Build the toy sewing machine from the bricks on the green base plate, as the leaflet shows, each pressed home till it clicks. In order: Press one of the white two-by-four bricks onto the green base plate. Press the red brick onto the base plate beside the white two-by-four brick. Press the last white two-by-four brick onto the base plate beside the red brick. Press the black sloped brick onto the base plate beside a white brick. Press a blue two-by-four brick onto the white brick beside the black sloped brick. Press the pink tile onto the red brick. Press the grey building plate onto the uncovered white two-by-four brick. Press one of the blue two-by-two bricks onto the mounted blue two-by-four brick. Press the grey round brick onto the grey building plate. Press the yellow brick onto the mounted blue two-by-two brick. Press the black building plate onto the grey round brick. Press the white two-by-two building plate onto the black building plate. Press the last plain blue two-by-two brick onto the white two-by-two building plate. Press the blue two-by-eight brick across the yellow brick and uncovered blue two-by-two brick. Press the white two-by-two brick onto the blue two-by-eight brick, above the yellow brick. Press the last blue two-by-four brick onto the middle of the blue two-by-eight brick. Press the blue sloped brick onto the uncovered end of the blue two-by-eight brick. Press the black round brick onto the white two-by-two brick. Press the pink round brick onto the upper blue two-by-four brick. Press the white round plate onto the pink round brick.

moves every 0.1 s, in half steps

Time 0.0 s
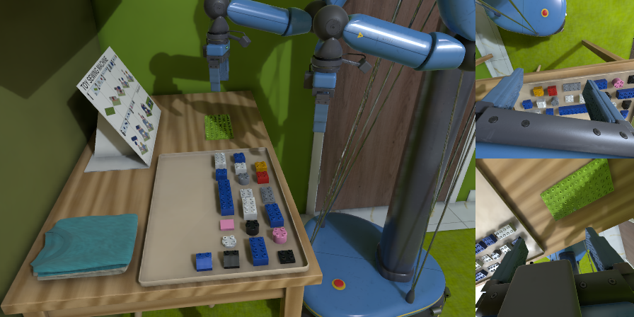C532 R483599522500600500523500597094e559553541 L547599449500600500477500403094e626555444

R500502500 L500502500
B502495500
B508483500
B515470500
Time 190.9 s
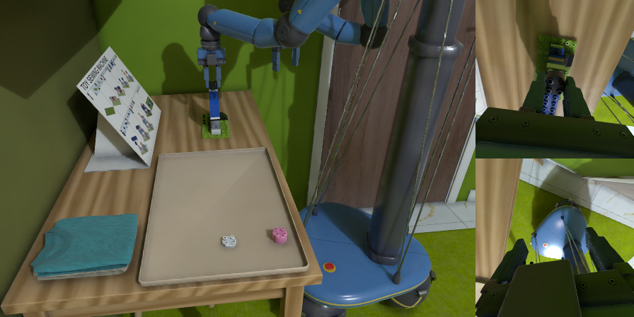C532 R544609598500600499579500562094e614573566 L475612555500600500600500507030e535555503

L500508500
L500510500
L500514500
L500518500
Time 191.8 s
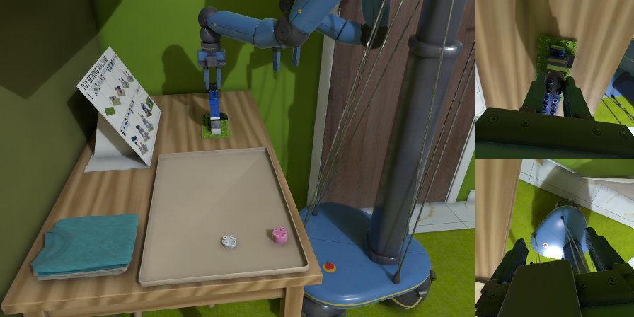C532 R545609598500600499579500562094e614573566 L475613555500600500600500507030e535554503

L500504500500500500511
hold
hold
hold
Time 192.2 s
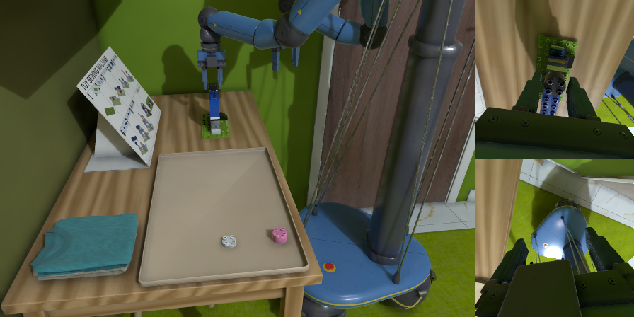C532 R544609598500600499579500562094e614573566 L474614555500600500600500507041e535555503

hold
hold
L501484498
L501466492
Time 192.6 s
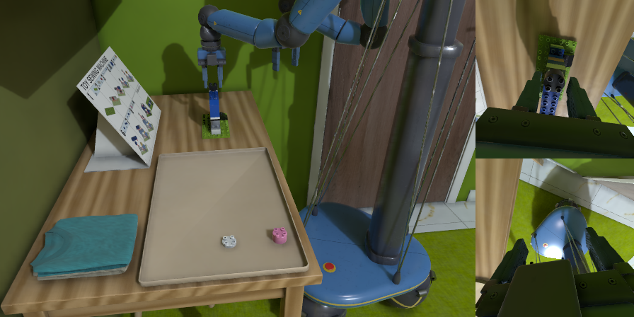C532 R544609598500600499579500562094e614573566 L475611555500600500600500507041e535555503

L509468465
L518480434
L526492411
L528498401
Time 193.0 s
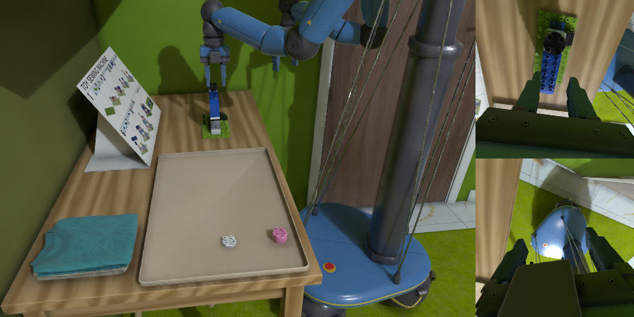C532 R544609598500600499579500562094e614573566 L479606540499600500600500507041e541561495

L528502396
L527504398
L529508399
L529510399
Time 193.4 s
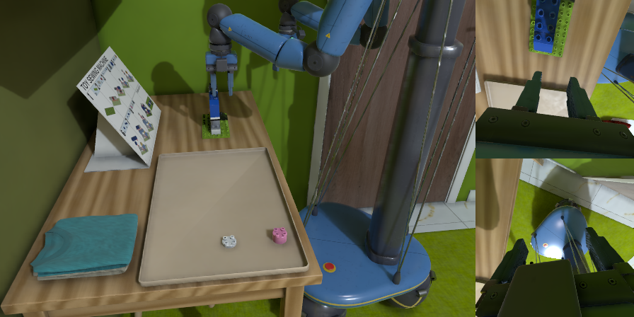C532 R544609598500600499579500562094e614573566 L485607518500600500600500507041e551569482

L528514396
L527520398
L526522400
L526522400
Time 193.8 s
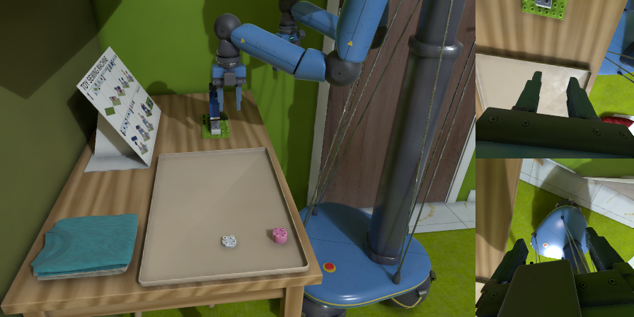C532 R544609598500600499579500562094e614573566 L491610495500600500600500507041e563572472

L528522401
L528524401
L526524400
L526522400
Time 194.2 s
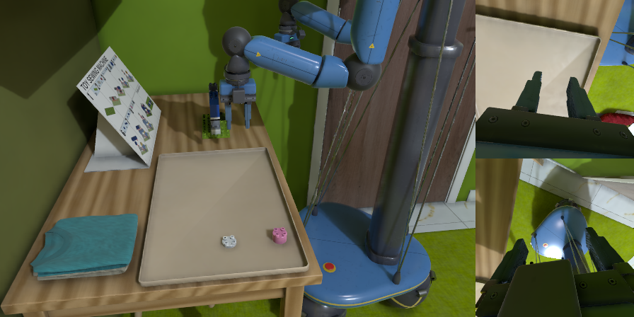C532 R544609598500600499579500562094e614573566 L497615474500600500600500507041e574574467

L526522400
L526522400
L526522400
L526522400
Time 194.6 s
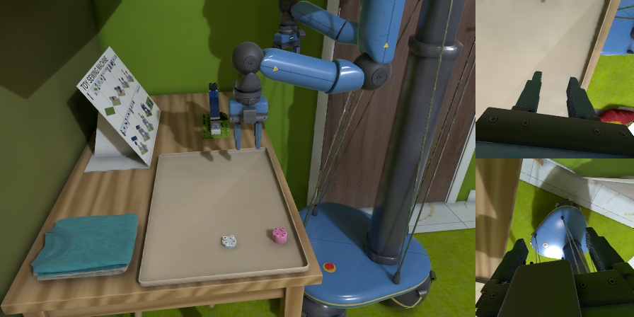C532 R544609598500600499579500562094e614573566 L503619452500600501600500507041e580574467

L527522398
L527524398
L525524397
L524522399
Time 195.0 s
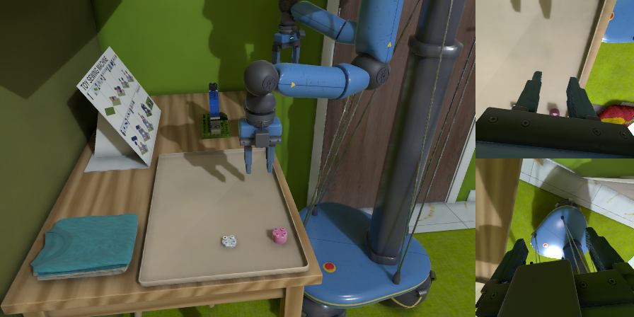C532 R544609598500600499579500562094e614573566 L509623430500600501600500507041e580574468

L524522399
L525522397
L525522397
L525522402
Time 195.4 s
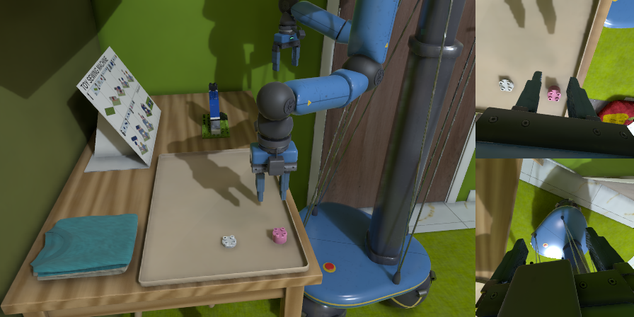C532 R544609598500600499579500562094e614573566 L515628408500600501600500507041e574574464

L521522417
L515524435
L508524457498498499500
L504520476
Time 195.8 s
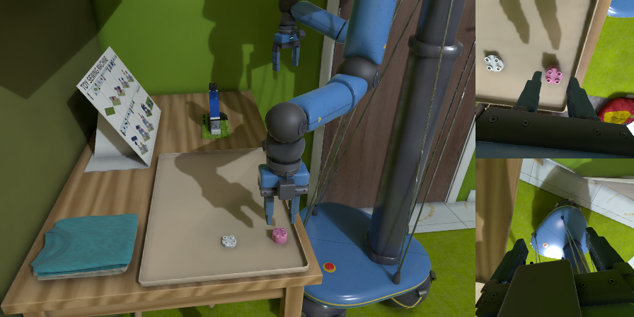C532 R544609598500600499579500562094e614573566 L519632396500600500600500508041e570573458

L502512490
hold
hold
hold
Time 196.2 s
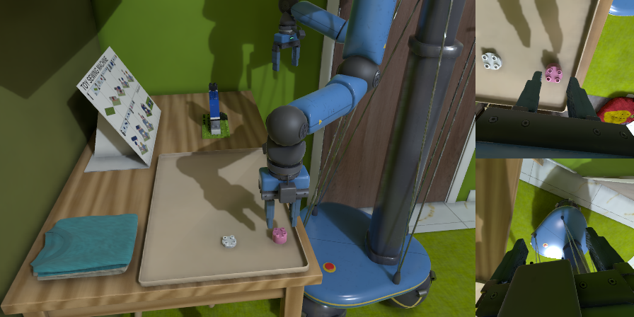C532 R544609598500600499579500562094e614573566 L519633395500600500600500508041e569573457

L498516499
L497530497
L497536497
L498536499
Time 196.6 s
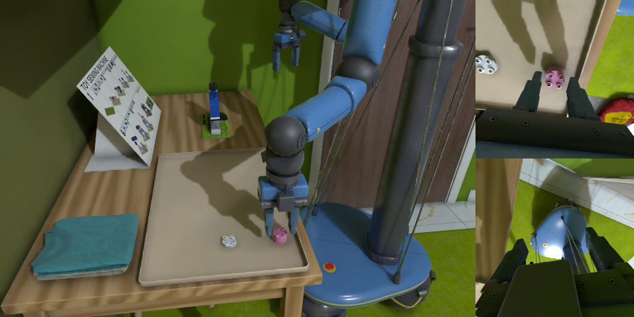C532 R544609598500600499579500562094e614573566 L518639395500600500600500508041e569573456

L500530500
L500520500
L500510500
hold
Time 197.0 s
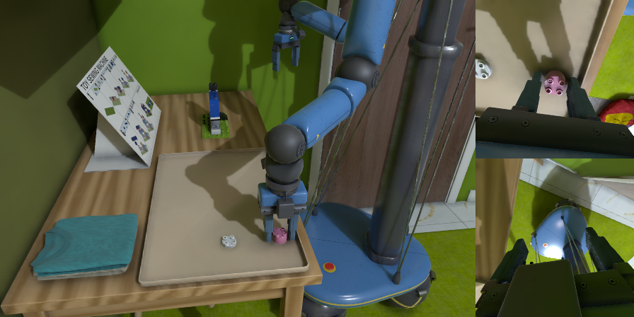C532 R544609598500600499579500562094e614573566 L518643395500600500600500508041e568573456

hold
L500502500500500500460
hold
hold
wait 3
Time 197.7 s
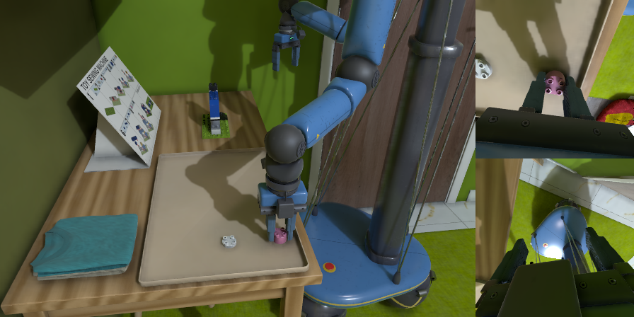C532 R544609598500600499579500562094e614573566 L518643395500600500600500508030e568573456

hold
hold
L500484500
L499462502
L495444515
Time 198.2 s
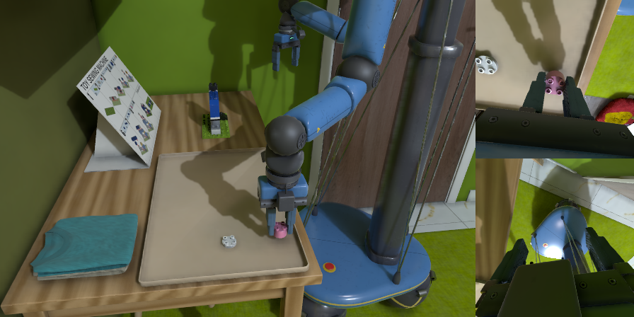C532 R544609598500600499579500562094e614573566 L518637395500600500600500508030e569573457

L492436534
L483444565
L474460589
L472474604
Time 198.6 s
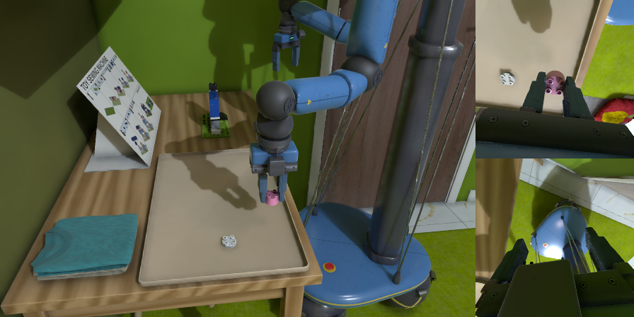C532 R544609598500600499579500562094e614573566 L514625410500600499600500508030e573573463

L472480605
L470482605
L470482605
L471482607
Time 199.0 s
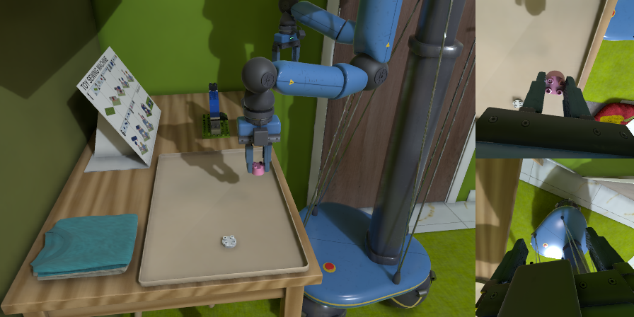C532 R544609598500600499579500562094e614573566 L507620433500600499600500508030e578574467

L471482607
L471484607
L471482607
L470482605
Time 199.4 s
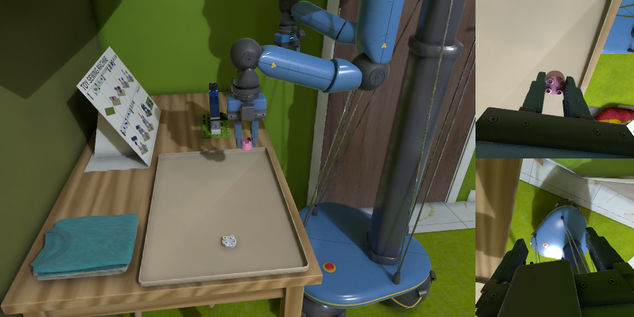C532 R544609598500600499579500562094e614573566 L501616456500600499600500508030e579574467

L469482606
L469482606
L471482607
L469482606
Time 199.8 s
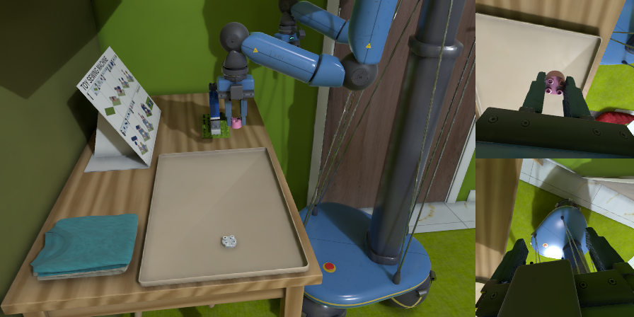C532 R544609598500600499579500562094e614573566 L494611479500600499600500508030e572574467

L469480606
L469480606
L471482607
L471484607
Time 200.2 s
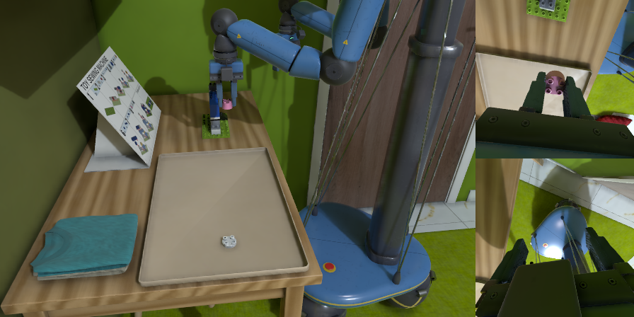C532 R544609598500600499579500562094e614573566 L488606502500600499600500508030e560572473

L469486606
L469490606
L469494606
L471498603
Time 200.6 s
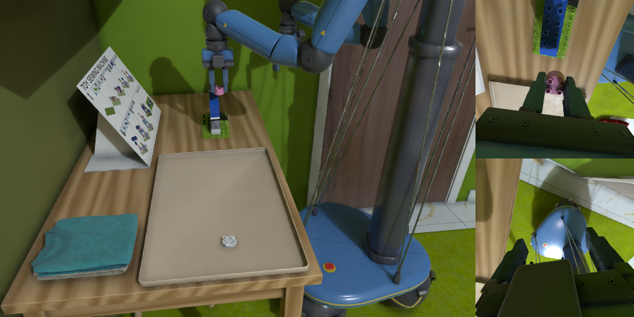C532 R544609598500600499579500562094e614573566 L481604525500600499600500508030e548567484

L473500597
L478504582
L481508564
L488512538
